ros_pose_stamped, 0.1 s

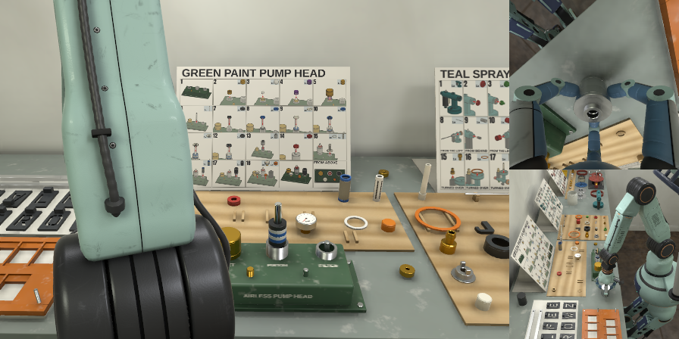R 271 122 22, 1 0 -100, 89 45 1, 44, tips 0 -32 134, 25 14 133, -25 15 133. Base. Camera -276 -92 501, 89 2 -45, 2 -100 0
pose: {position: {x: 0.2714, y: 0.1219, z: 0.0224}, orientation: {x: 0.526, y: 0.850, z: 0.004, w: 0.003}}
gripper: {position: 0.0439}
thumb: {thumb_x: 0.0000, thumb_y: -0.0319, thumb_z: 0.1337}
index: {index_x: 0.0252, index_y: 0.0142, index_z: 0.1330}
middle: {middle_x: -0.0252, middle_y: 0.0146, middle_z: 0.1329}
base: {forward: 0.0000, left: 0.0000, turn_left: 0.000}

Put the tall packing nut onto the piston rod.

pose: {position: {x: 0.2713, y: 0.1218, z: 0.0203}, orientation: {x: 0.526, y: 0.850, z: 0.005, w: 0.003}}
gripper: {position: 0.0266}
thumb: {thumb_x: 0.0000, thumb_y: -0.0227, thumb_z: 0.1301}
index: {index_x: 0.0116, index_y: 0.0072, index_z: 0.1254}
middle: {middle_x: -0.0121, middle_y: 0.0070, middle_z: 0.1254}
